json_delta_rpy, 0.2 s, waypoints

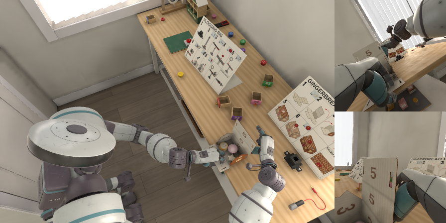R 883 -59 844, 0 68 -73, 74 49 46, 78, tips 21 -9 153, 21 125 154, 9 54 93. L 680 -86 784, 46 -10 -88, -88 6 -47, 20, tips 21 -31 153, 30 -72 154, 6 -72 154. Base. Camera 392 -378 1915, 11 52 -85, 94 -34 -9

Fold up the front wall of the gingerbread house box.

{"right": {"position": {"x": -0.1, "y": 0.1, "z": -0.1}, "thumb": {"thumb_x": 0.3, "thumb_y": 0.4, "thumb_z": -0.1}, "index": {"index_x": 0.0, "index_y": -0.2, "index_z": 0.3}, "middle": {"middle_x": 0.0, "middle_y": 0.0, "middle_z": 0.7}}, "left": {"position": {"x": 3.6, "y": 0.8, "z": 7.7}, "rotation": {"roll": -1.4, "pitch": 2.7, "yaw": 0.5}, "grip": 0.16, "thumb": {"thumb_x": 0.1, "thumb_y": -0.8, "thumb_z": -0.2}, "index": {"index_x": 0.0, "index_y": 5.0, "index_z": 0.0}, "middle": {"middle_x": 0.0, "middle_y": -3.5, "middle_z": 0.0}}, "base": {"forward": 0.0, "left": 0.2, "turn_left": 0.0}}
